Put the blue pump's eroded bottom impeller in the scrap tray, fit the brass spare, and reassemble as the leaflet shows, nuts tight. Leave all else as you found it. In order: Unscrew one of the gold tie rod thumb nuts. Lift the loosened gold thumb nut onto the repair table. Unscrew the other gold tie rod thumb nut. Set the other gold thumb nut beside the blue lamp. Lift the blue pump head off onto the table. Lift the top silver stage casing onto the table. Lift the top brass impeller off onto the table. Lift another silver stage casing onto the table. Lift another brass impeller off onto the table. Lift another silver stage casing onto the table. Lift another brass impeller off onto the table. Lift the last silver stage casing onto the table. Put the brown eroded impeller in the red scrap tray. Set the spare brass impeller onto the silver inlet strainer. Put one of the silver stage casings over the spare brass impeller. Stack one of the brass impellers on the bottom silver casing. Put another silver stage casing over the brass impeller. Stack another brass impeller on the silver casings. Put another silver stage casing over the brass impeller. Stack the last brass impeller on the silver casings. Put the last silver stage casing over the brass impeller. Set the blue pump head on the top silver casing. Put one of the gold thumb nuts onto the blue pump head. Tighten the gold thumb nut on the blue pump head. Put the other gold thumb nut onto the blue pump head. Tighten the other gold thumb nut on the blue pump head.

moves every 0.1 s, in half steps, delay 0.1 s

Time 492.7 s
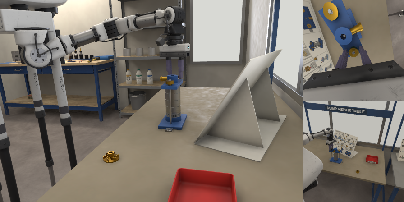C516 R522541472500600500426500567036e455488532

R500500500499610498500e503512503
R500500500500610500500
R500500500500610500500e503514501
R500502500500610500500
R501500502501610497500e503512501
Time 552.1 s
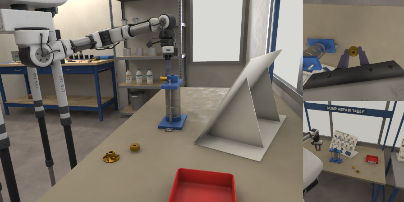C516 R519548513500600500520500598028e439500556

R503592548500576500500e485548518
R504596535501572497500e487554516
R502598523501566497500e492552512
R500588511500552500500e495542504
R500572504500536500500
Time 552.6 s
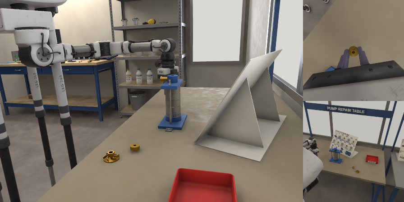C516 R519574521500600500574500567028e437514559

R501548502502518499500
R501530502500506500516
R500514500
hold
hold
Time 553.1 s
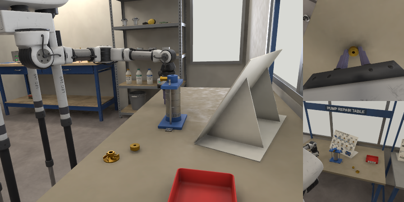C516 R519581522500600500579500561044e437518559

hold
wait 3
R500468500503512501500
R499432498505528502506e509456497
R499406492510548505500e513436489
R499398485517568506500e520430480
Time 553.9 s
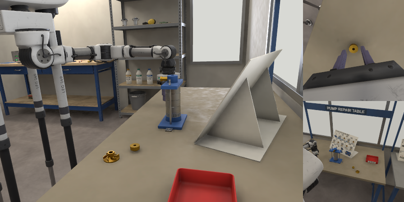C516 R519571521499600503587500549044e438510558

R500396477521580505500e521430475
R498396467520586503500e511432479
R496404455521588499500e508438480
R497414446522588496500e504444482
R497426433521588492500e499452485
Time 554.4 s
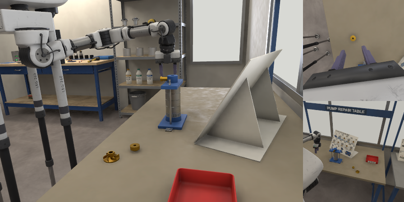C516 R519544512507597521596499473050e441492552

R495436423519588489500e495460491
R495448412516588486500e495472493
R494458402513586484500e500484494
R495472395510584481500e501496497
R495482393508580480500e506506498
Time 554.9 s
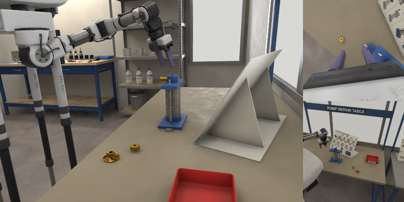C516 R517529489537591518544500410050e441485550

R494492391504576482500e511518496
R495502393500572483500e514528497
R497516416499562485500e508536505
R496522444498550488500e502540512
R498516473497528492500e498528511
